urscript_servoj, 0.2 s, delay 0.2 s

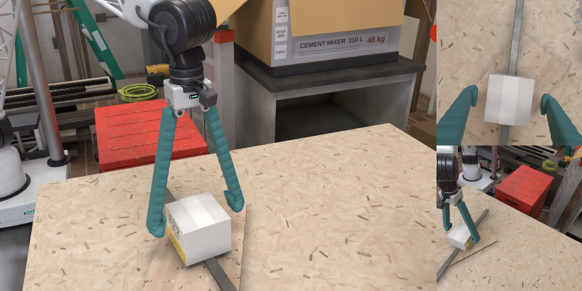R joints -39 31 81 0 67 30, 760 566 829, 0 0 -100, 15 -99 0, 160. Torso joints 190. Camera 1480 416 1384, -85 24 -47, 29 96 -3
servoj([-0.6784, 0.5434, 1.4186, 0.0031, 1.1765, 0.5246])
rq_move(40)
set_torso([0.190])

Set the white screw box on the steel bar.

servoj([-0.6778, 0.5188, 1.3189, 0.0032, 1.3025, 0.5243])
